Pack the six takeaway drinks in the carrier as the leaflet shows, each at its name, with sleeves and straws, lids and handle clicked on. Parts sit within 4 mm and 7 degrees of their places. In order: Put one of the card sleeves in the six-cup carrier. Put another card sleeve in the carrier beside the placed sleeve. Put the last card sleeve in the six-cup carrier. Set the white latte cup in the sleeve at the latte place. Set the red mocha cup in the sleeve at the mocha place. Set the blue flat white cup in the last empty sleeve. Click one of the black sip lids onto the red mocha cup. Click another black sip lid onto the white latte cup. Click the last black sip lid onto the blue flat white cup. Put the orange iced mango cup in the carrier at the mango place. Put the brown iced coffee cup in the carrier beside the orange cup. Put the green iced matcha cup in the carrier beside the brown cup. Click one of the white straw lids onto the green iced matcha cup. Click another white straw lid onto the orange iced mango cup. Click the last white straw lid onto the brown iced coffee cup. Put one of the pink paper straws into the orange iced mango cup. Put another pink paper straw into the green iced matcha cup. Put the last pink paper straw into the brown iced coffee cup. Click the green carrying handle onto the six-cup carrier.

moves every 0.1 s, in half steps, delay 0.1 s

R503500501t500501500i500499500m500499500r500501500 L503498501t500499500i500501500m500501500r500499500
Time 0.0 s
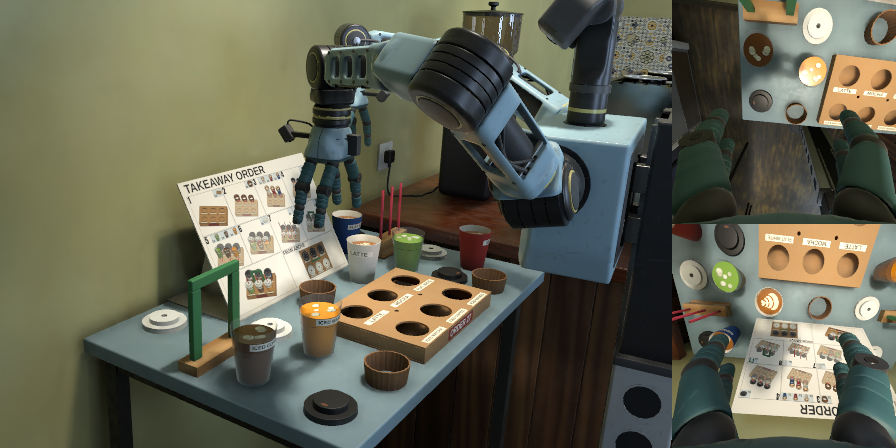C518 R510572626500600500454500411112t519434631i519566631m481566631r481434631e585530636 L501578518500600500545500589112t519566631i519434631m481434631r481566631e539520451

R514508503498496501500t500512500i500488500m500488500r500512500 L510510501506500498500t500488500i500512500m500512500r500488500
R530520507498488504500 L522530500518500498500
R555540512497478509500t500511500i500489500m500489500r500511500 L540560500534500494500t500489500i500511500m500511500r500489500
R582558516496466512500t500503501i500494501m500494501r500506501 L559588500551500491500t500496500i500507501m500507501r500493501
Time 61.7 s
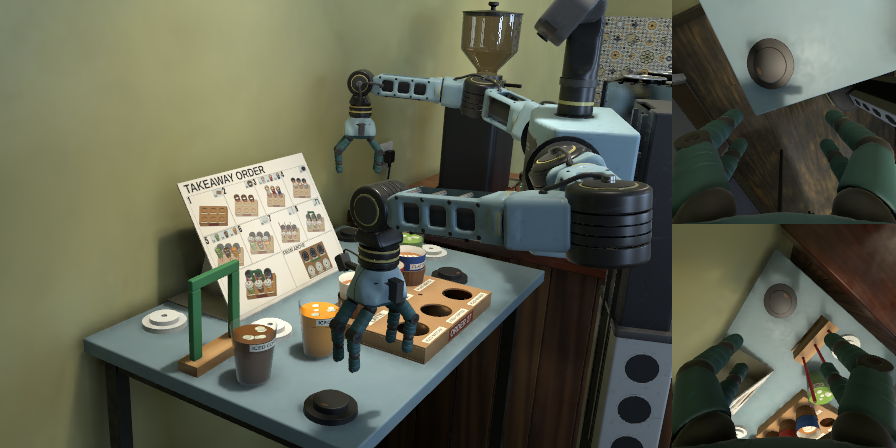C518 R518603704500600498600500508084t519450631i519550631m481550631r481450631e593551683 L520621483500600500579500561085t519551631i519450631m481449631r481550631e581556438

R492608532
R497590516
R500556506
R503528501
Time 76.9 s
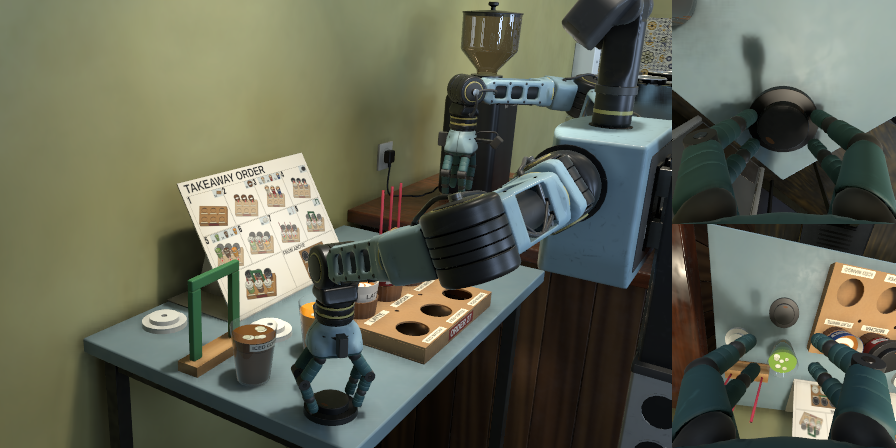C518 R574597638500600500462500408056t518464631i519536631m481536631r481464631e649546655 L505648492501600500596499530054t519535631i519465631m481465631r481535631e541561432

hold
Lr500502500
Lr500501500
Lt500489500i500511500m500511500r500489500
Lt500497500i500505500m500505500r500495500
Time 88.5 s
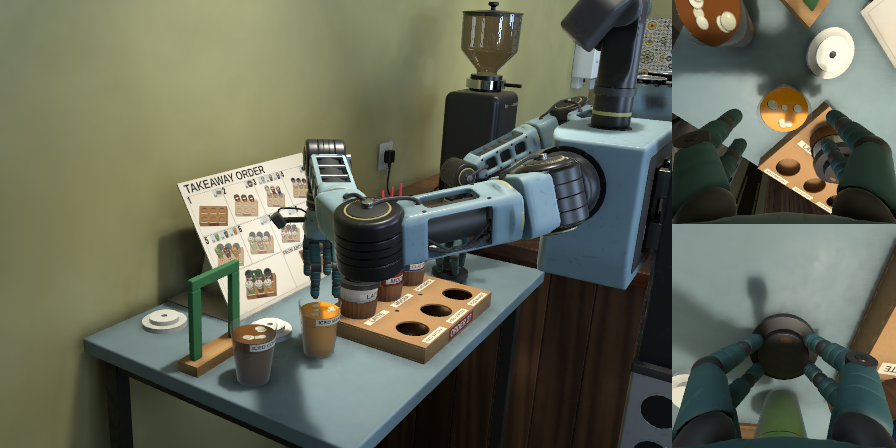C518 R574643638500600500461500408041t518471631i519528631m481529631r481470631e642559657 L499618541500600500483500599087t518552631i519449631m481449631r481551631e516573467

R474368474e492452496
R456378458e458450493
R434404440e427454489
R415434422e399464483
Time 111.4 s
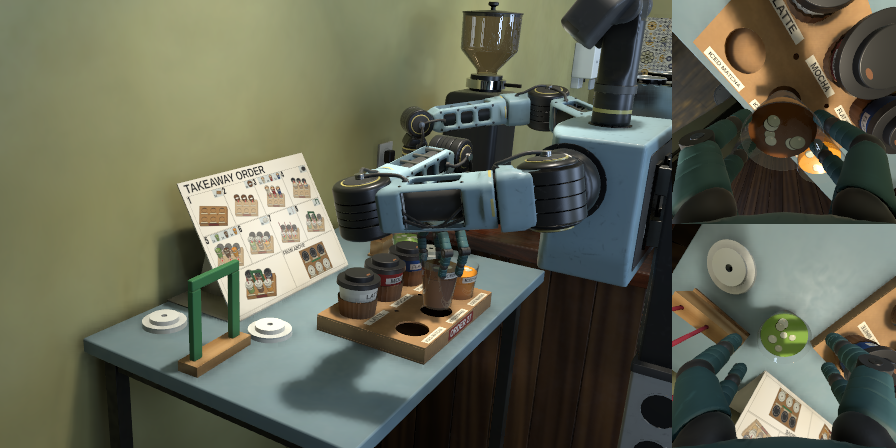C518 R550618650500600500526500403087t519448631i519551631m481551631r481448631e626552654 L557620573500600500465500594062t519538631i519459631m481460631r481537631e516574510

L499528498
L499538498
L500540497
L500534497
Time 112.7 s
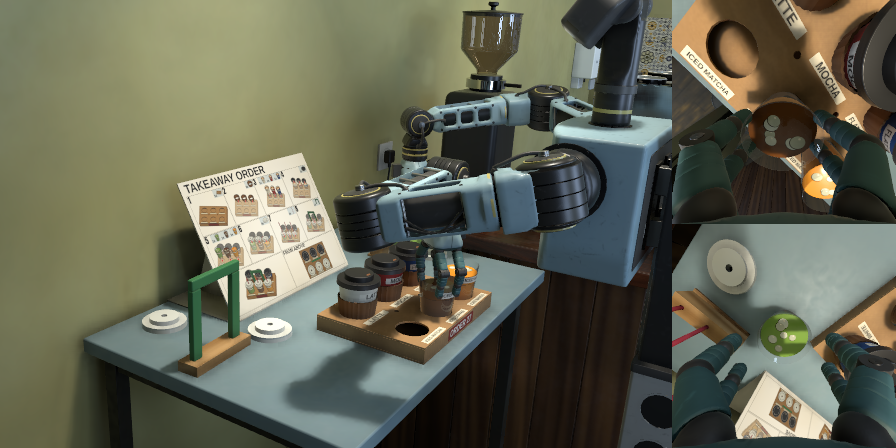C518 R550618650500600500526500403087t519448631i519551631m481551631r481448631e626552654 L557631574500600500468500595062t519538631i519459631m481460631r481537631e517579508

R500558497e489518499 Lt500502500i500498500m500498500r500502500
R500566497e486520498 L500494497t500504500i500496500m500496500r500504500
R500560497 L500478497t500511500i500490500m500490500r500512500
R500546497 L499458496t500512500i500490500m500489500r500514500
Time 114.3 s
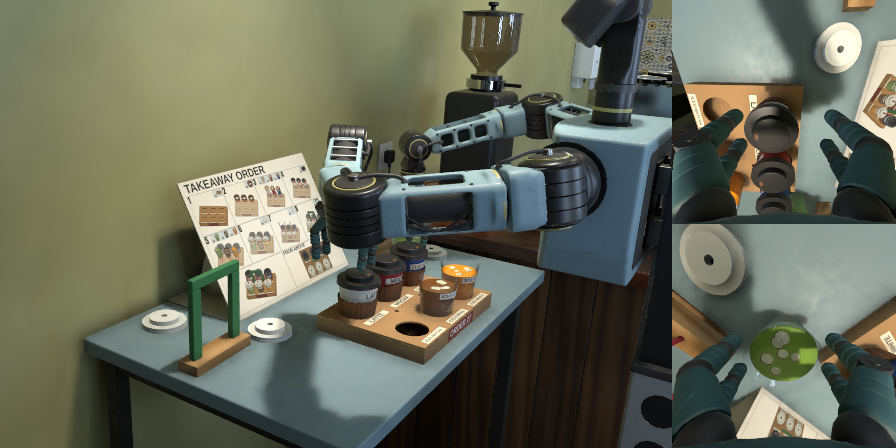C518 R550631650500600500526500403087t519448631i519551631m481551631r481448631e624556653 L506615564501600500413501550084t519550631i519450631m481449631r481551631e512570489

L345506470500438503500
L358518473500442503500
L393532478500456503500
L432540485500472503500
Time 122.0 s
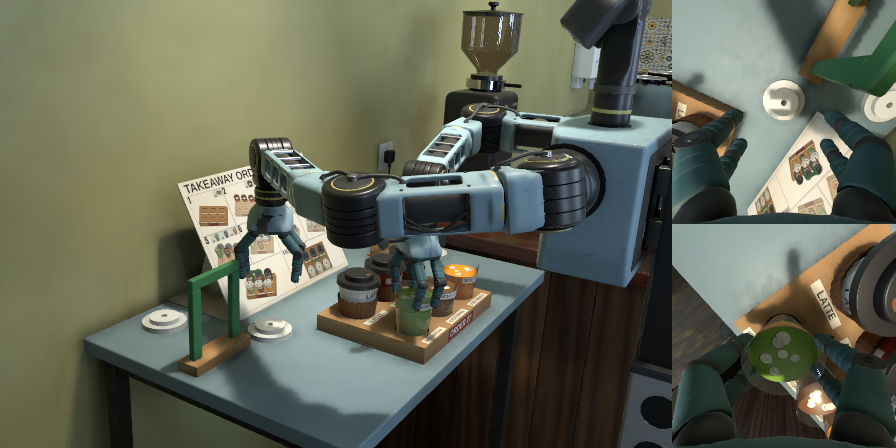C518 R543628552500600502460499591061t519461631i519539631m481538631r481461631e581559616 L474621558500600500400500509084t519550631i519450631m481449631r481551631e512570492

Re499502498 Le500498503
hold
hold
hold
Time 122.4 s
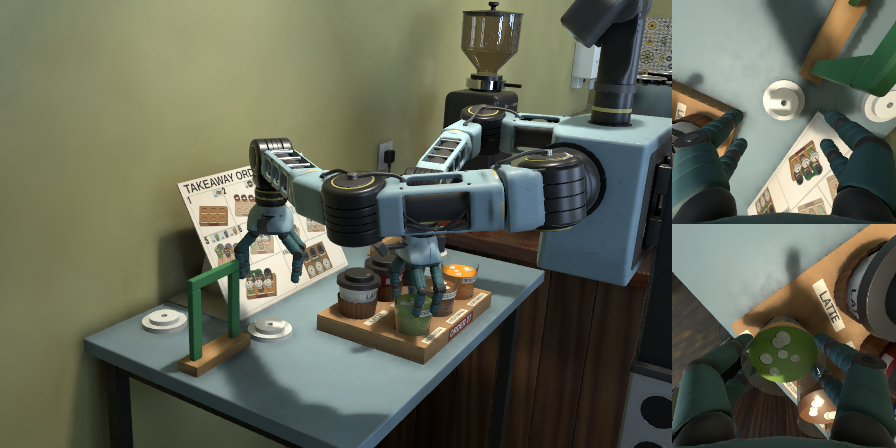C518 R543631552500600501459499591061t519461631i519539631m481538631r481461631e581560615 L474621558500600500400500509084t519550631i519450631m481449631r481551631e512570491

hold
R503498500t500504500i501494500m501494500r501506500 L503520500t500487500i500512500m500511500r500489500
Rt501500500i500499500m500500501r500499500 L504546502m500512500
Rt500498500i500502500m500502500r500498500 L503582503t500489500i500512500m500511500r500489500
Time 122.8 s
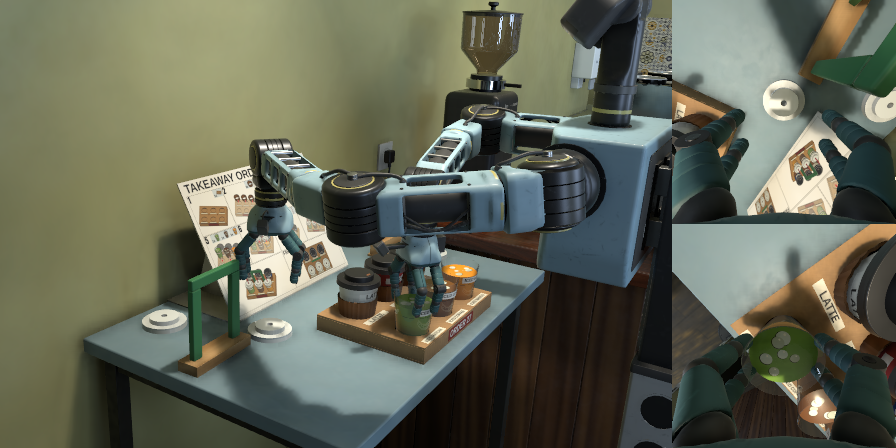C518 R543631552500600501459499591062t519461631i519539631m481539631r481461631e581560615 L474623558500600500400500509073t519543631i519454631m481454631r481546632e512570491

R503494500t500496500i500504500m500504500r500496500 L503606503i500505500m500504500r500496500
R503478500t499490500i500511500m500511500r500490500 L501610502i500504500m500505500r500496500
R504458502t499490500i500512500m500512500 L503602500501500502500t500497500i500504500
R506434511t500494500i500508500m500508500 L503580500t500494499i500509499m500509499r500491499
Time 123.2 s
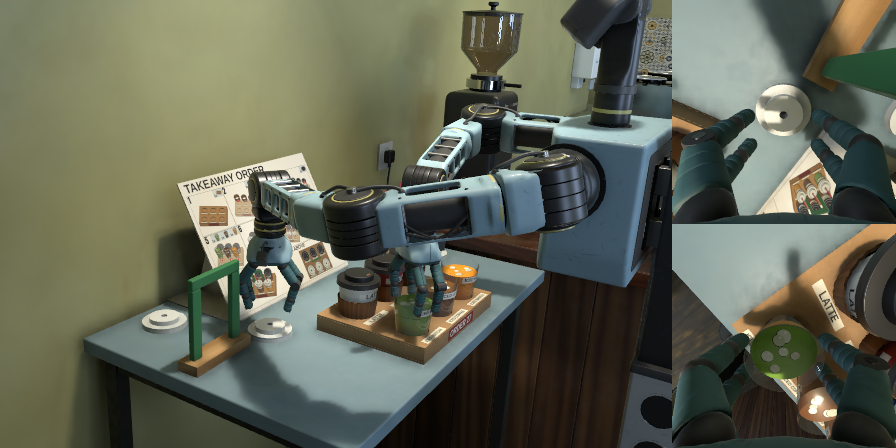C518 R543629552500600501459499591076t519454631i519546632m481545632r481454632e581559615 L474639559500600499400500509058t519536631i519463631m481462631r481539632e513575493

R508420527i500503500m500503500 L504556499t500498500i500503500m500502500r500498500
R515424560500502500500r500499500 L504532499t500502500i500499500m500499500
R522440595500504500500i500499500 Lr500502500
R527466627 Li500497500m500498500
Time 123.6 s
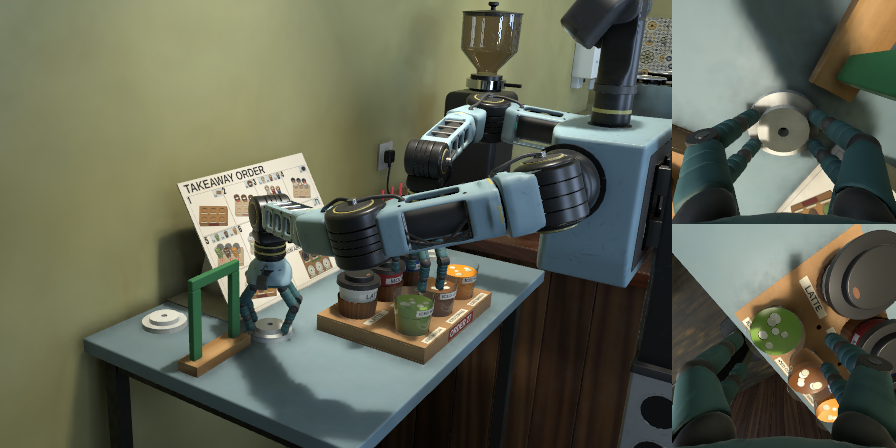C518 R544618557500600501460499592085t519450631i519551632m481551631r481450631e584554619 L474648559500600500400500509052t519534631i519466631m481465631r481535631e514580494

R531486644500506500500 L503502500
R533500653
R534506655502506499500 Li500497500m500498500
R535510656500506497500 Lr500501500
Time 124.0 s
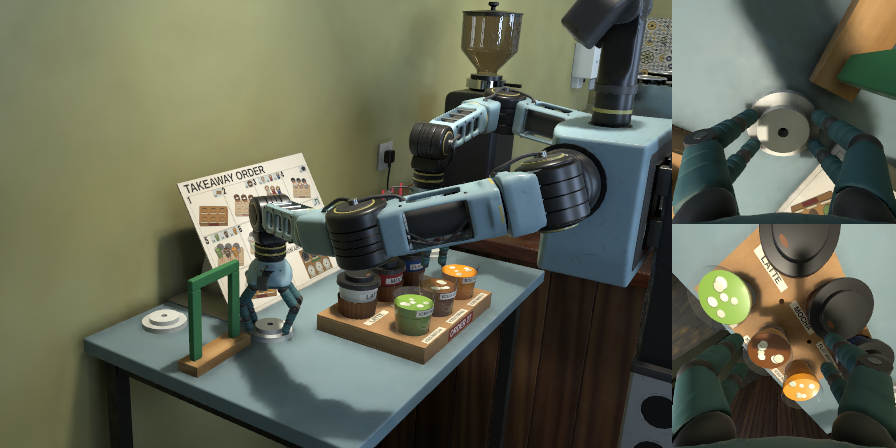C518 R548615579499600501462499593084t519450631i519550631m481551631r481450631e595552635 L474648559500600500400500509055t519536631i519465631m481465631r481535631e514580494

R535510656500506497500
R535510656502506499500 Lr500502500
R535510656502506499500 Li500498501
R535512656502506499500e598504539 Li500498501
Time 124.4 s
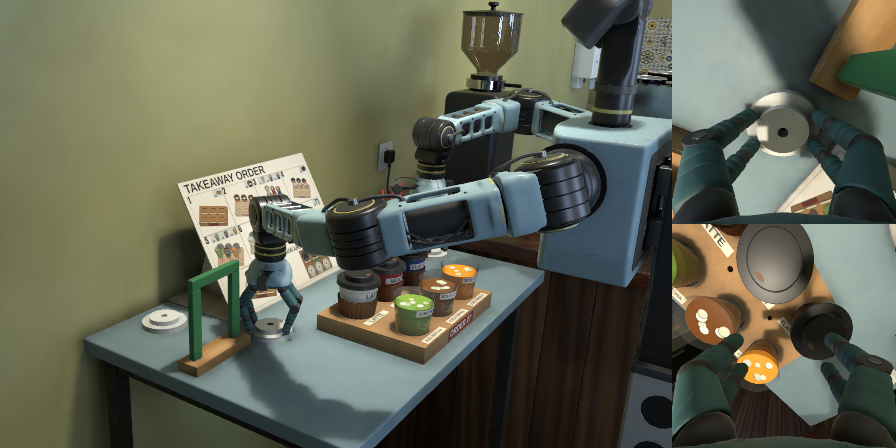C518 R553616604499600500465500594084t519450631i519550631m481551631r481450631e612554648 L474648559500600500400500509056t519536631i519464631m481464631r481536631e514580494

R535512656502506499500e595506532 Lr500501500
R534510657502506499500 Lm500498500r500499500
R534508657502506499500
R535510656502506499500 Lm500500501
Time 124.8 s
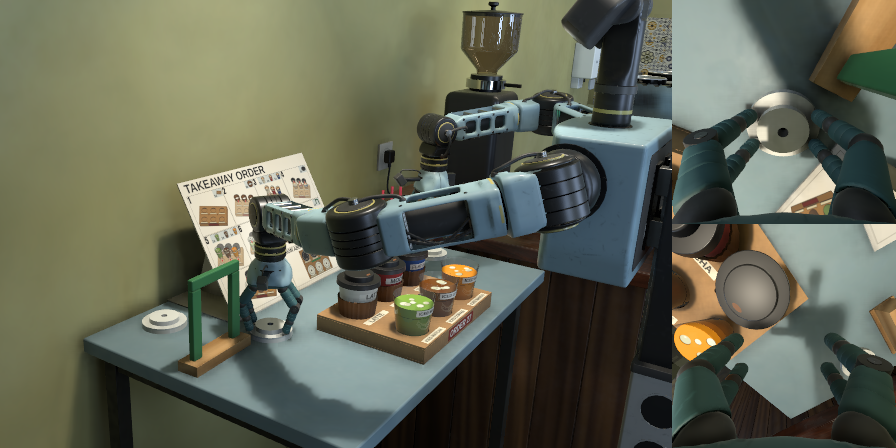C518 R558618629500600500468500595084t519450631i519550631m481551631r481450631e628555655 L474648559500600500400500509056t519536631i519464631m481463631r481537631e514580494

R535510656502506499500 Lm500501500
R535510656502506499500 Li500497500
R534510655502506499500
R533510650503506500500
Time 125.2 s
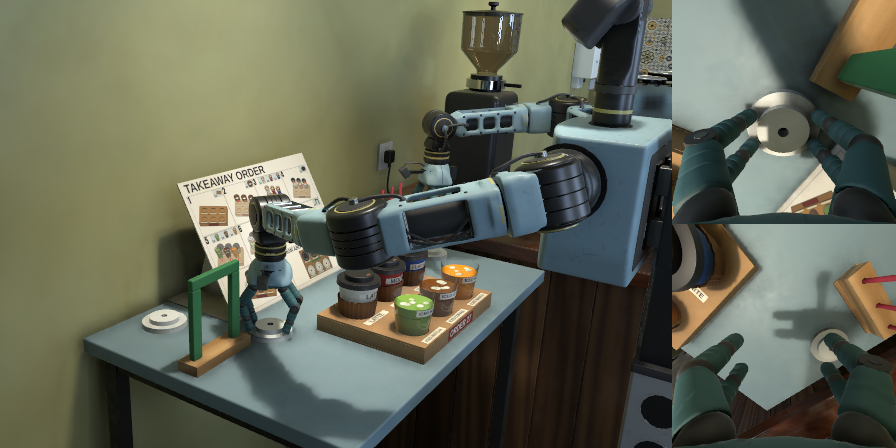C518 R563619653500600499471501596084t519450631i519550631m481551631r481450631e639557656 L474648559500600500400500509056t519536631i519464631m481463631r481536631e514580494

R531508641503506500500
R527508617e500502500 Lm500501500
R522506588e494496499
R513504551e490496500
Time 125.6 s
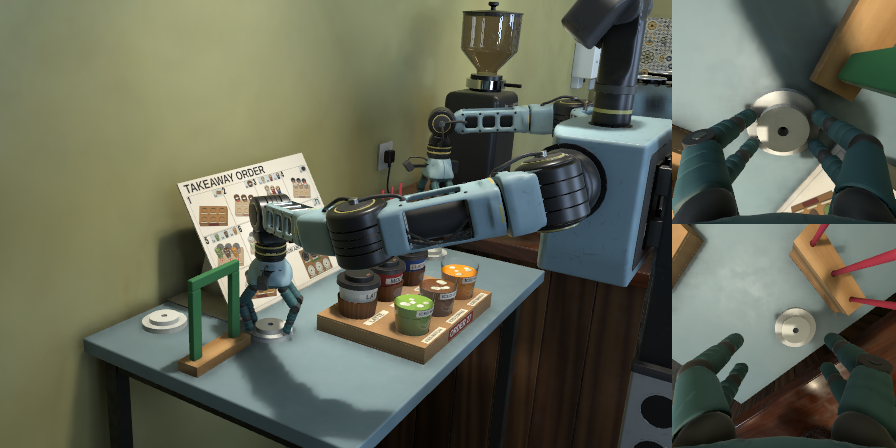C518 R568621675500600499474501597084t519450631i519550631m481551631r481450631e642559657 L474648559500600500400500509056t519536631i519464631m481463631r481536631e514580494

Li500498501
hold
Lm500502500
R502498499 Lm500501500
hold
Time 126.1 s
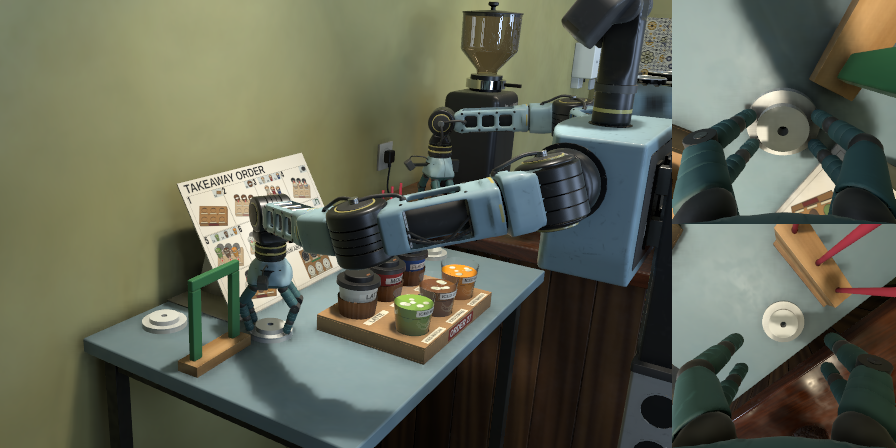C518 R569621680500600500474500597084t519450631i519550631m481551631r481450631e642558657 L474648559500600500400500509056t519536631i519464631m481464631r481536631e514580494

Lt500489500i500511500m500511500r500489500
Lt500497500i500505500m500505500r500495500
Lt500494500i500510499m500509499r500490499
Lt500496499i500510498m500508498r500492498
Lt500493499m500508499
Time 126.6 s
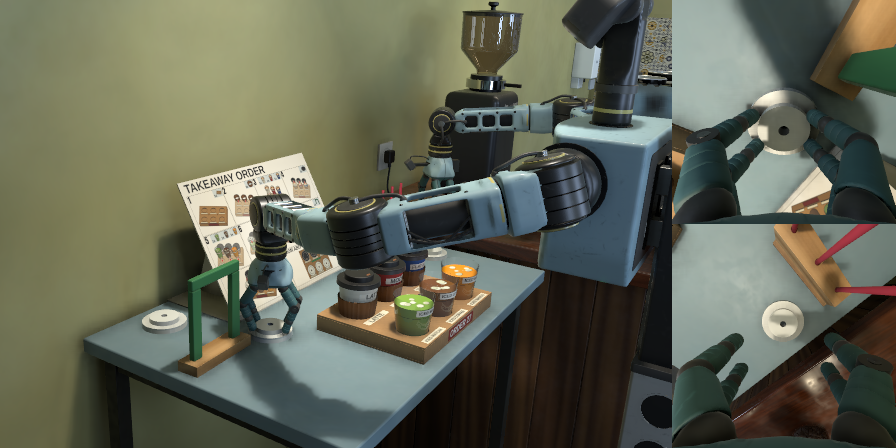C518 R569621680500600500474500597084t519450631i519550631m481551631r481450631e642558657 L475648559500600500400500509048t519531631i519467631m481470631r481530631e514580494

Li500507499m500508499r500493499
Lr500494499
hold
L502488499
L502466499
L504428499
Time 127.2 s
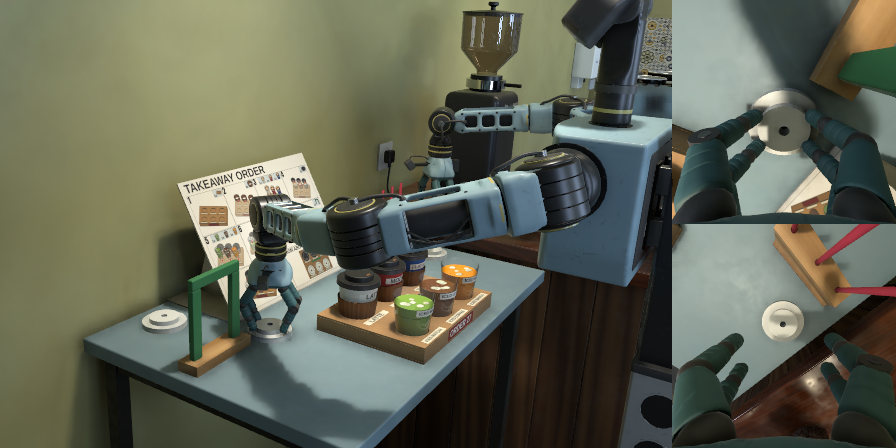C518 R569621680500600500474500597084t519450631i519550631m481551631r481450631e642558657 L474648559500600500400500509044t519529631i519470631m481471631r481528631e514580494

L510390497
L523364494
L542352492
L567366490
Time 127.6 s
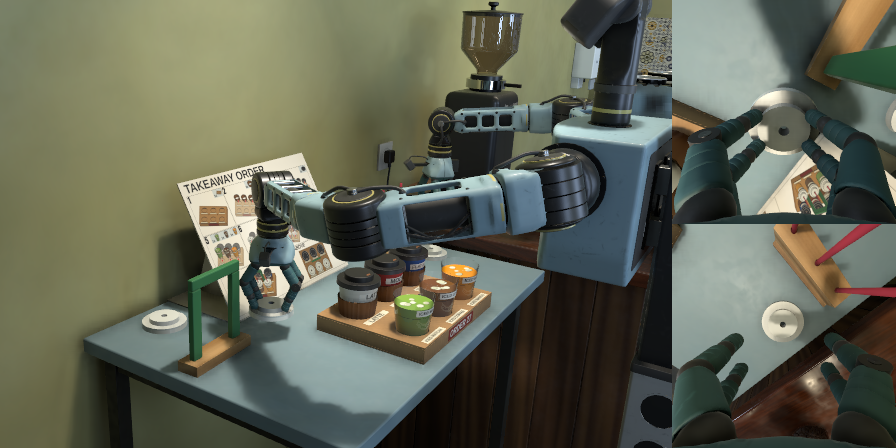C518 R569621680500600500474500597084t519450631i519550631m481551631r481450631e642558657 L476634559499600500400499509044t519529631i519470631m481471631r481528631e513575491

L594392486
L620430483
L643462480
L657484479
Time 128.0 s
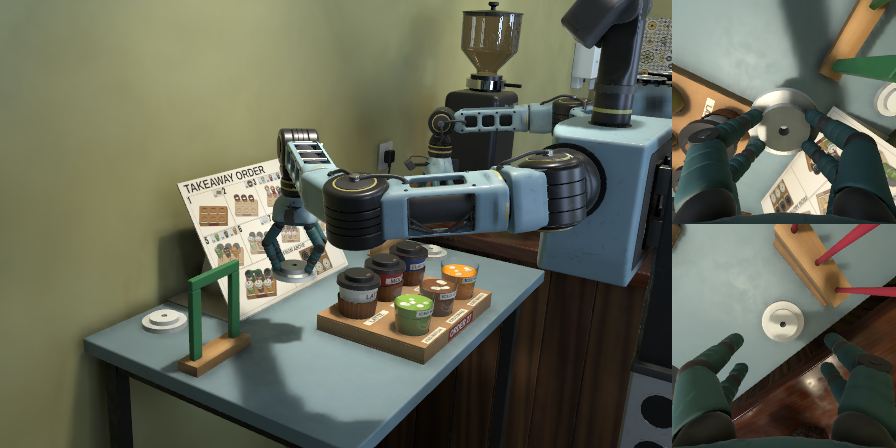C518 R569621680500600500474500597084t519450631i519550631m481551631r481450631e642558657 L488615558499600501400499509044t519529631i519470631m481471631r481528631e512569484

L665496478
L666500480
L666502480
L660506479
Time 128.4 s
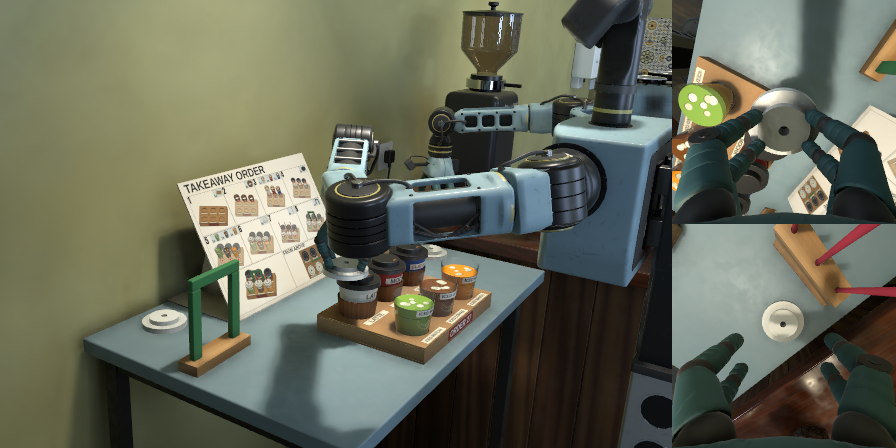C518 R569621680500600500474500597084t519450631i519550631m481551631r481450631e642558657 L513613555498600501400498509044t519529631i519470631m481471631r481528631e513570479

L653512480
L624522482
L587532487
L551534493
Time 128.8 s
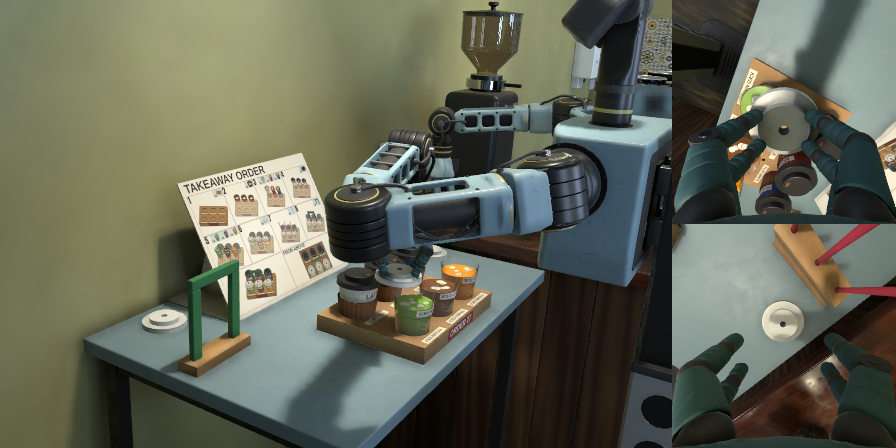C518 R569621680500600500474500597084t519450631i519550631m481551631r481450631e642558657 L537615552498600500400498509042t519529631i519470631m481472631r481528631e513572481

hold
hold
hold
hold
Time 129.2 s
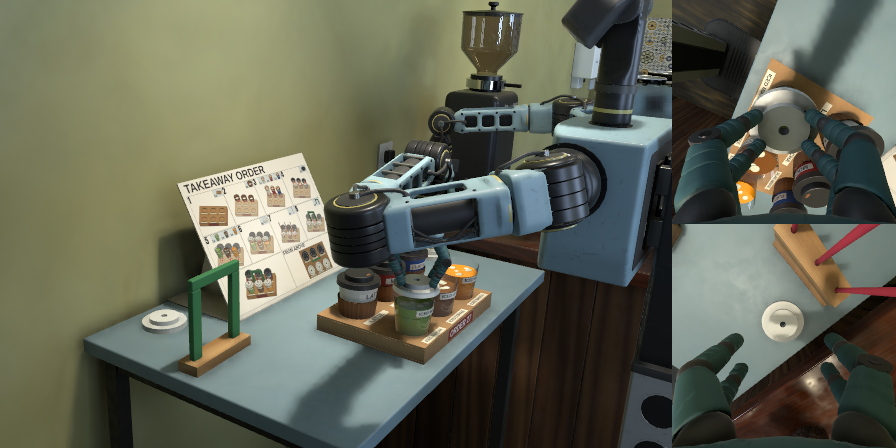C518 R569621680500600500474500597084t519450631i519550631m481551631r481450631e642558657 L543619552499600500400499509042t519529631i519470631m481472631r481528631e513575482

hold
L500502497502500499500
L500506497504500499500
L500510497
L500512497
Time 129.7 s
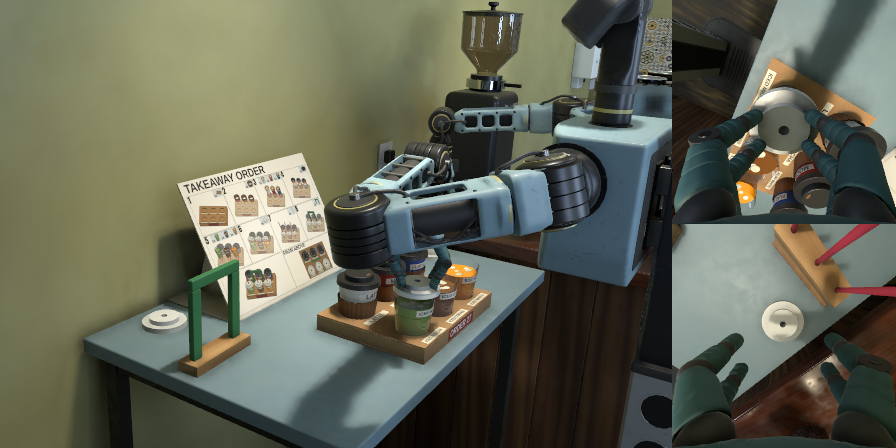C518 R569621680500600500474500597084t519450631i519550631m481551631r481450631e642558657 L543620552500600501400500509042t519529631i519470631m481472631r481528631e513575482

L500514497
L500516497
L500516497
L500516497
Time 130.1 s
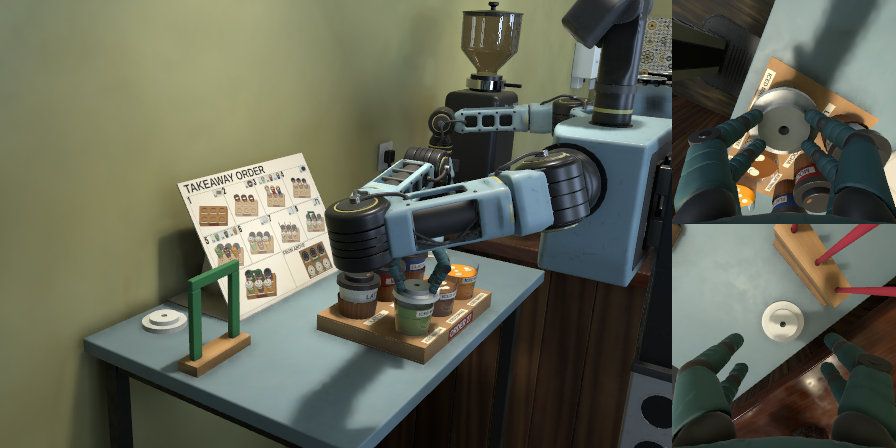C518 R569621680500600500474500597084t519450631i519550631m481551631r481450631e642558657 L543622552500600502400500509042t519529631i519470631m481472631r481528630e514576481

L500516497
L500520497m500509498
L500524497
L500528497i500508499m500508499r500494500
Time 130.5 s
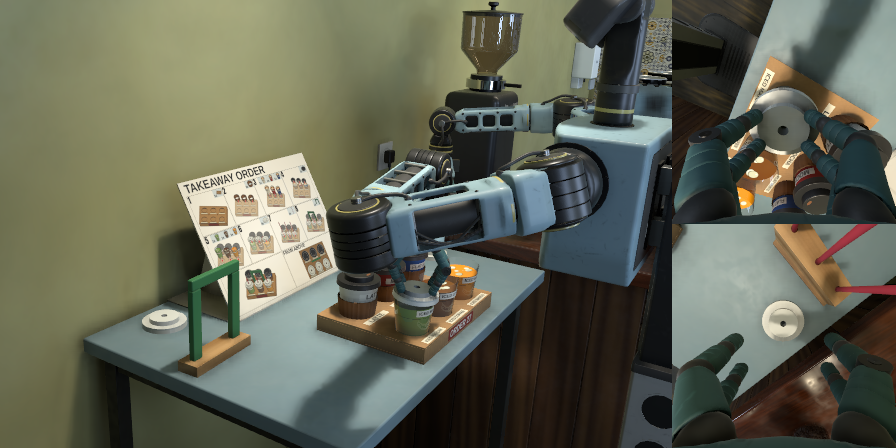C518 R569621680500600500474500597084t519450631i519550631m481551631r481450631e642558657 L543623552498600502400498509042t519528630i519470631m481471631r481527630e514576481

L499500498500500500500
L499500498499500496500
hold
hold
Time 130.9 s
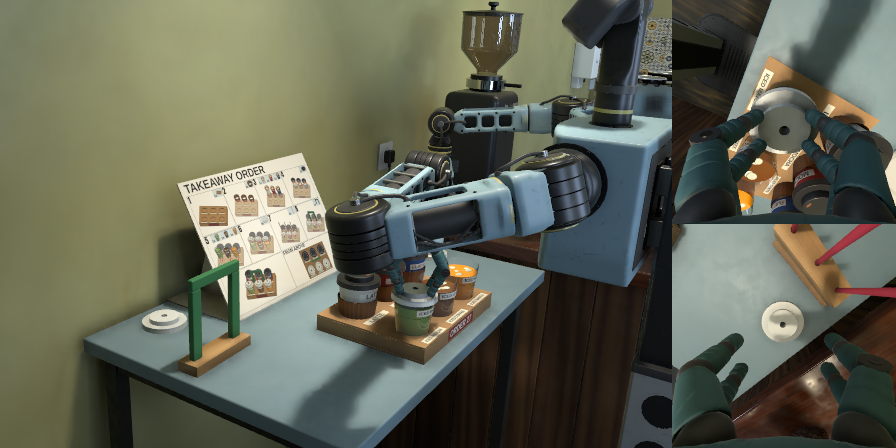C518 R568622680500600500474500597084t519450631i519550631m481551631r481450631e641558657 L543623552499600502400499509042t519529631i519471631m481472631r481528631e514577481

hold
hold
L503492497
L500488497500500497500
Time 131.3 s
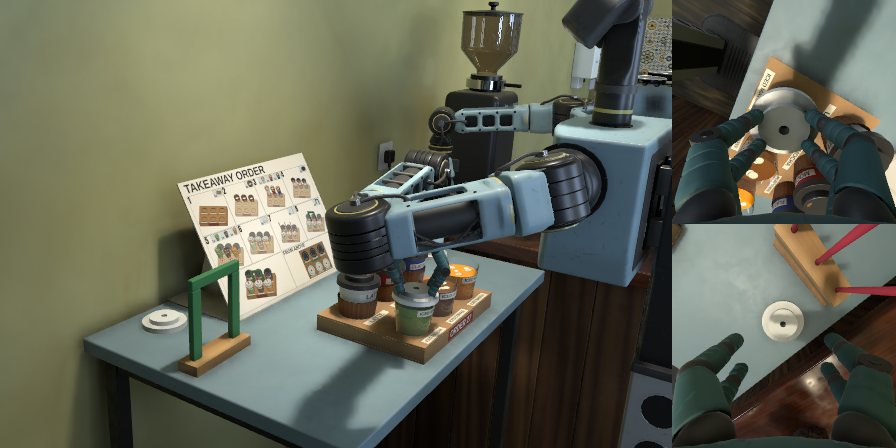C518 R569621680500600500474500597084t519450631i519550631m481551631r481450631e642558657 L543623552500600502400499509042t519529631i519471631m481472631r481528631e514577481

hold
hold
L503496497500500500500
hold
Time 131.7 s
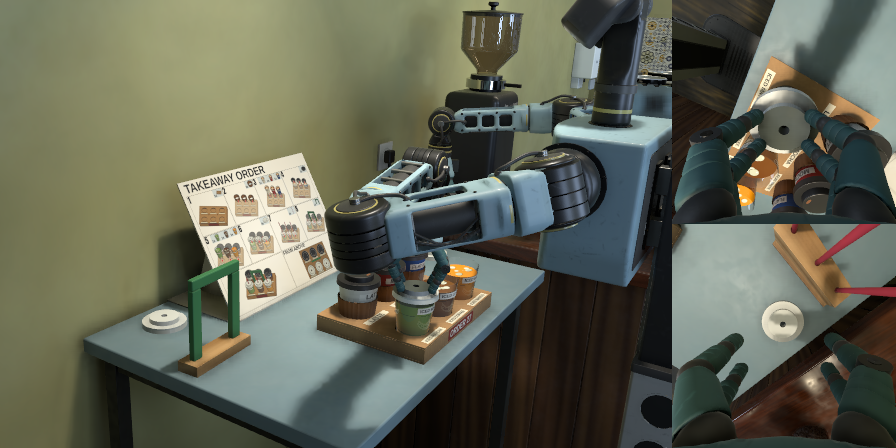C518 R569621680500600500474500597084t519450631i519550631m481551631r481450631e642558657 L543622552501600502400501509042t519529631i519471631m481472631r481528631e514576480

L502498499
hold
R500502497t500505500i500495500m500495500r500505500 Lt500497500i500506499m500506499r500495499
R502520496t500511500i500489500m500489500r500511500 L500500497t500499500i500502500m500502500r500498500
R502546496t500511500r500511500 Lt500501500i500499500m500499500r500501500
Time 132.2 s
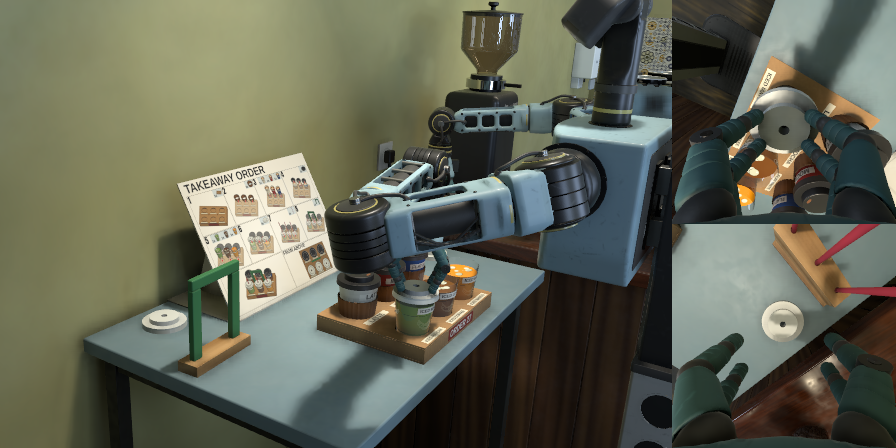C518 R569621680500600500474500597082t519451631i519549631m481550632r481450631e642558657 L543622552501600502400500509042t519529631i519471631m481472631r481528631e514576481

R502580496t500509500i500490500m500489500r500510500 Lt500503500i500497500m500497500r500503500
R502606496t500503500i500496500m500496500r500504500 L502496499t500506500i500493500m500492500r500507500
R500612497t500503500i500497500m500497500r500503500 L502484499r500507500
R500604497t500503499i500496499m500497499r500504499 L497472497t500504500
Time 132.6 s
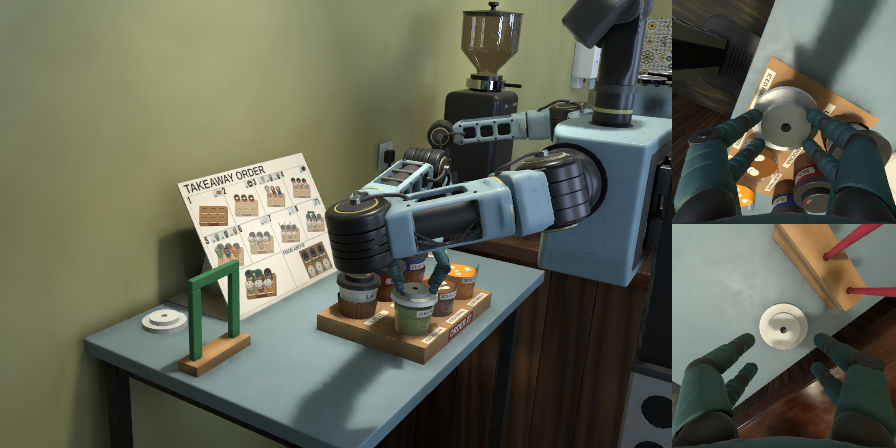C518 R569632680500600500474500597060t519462631i519538632m481538632r481462631e640561657 L543622552501600502400500509048t519532631i519468631m481469631r481531631e514576481

R500580497t500507499i500491499m500491499r500510499 L483464488r500503500
R502556496t500502500i500497500m500497500r500503500 L461462477500498500500
R502532496t500498500i500501500m500501500r500499500 L427464461500496500500
Rm500503500 L398466446
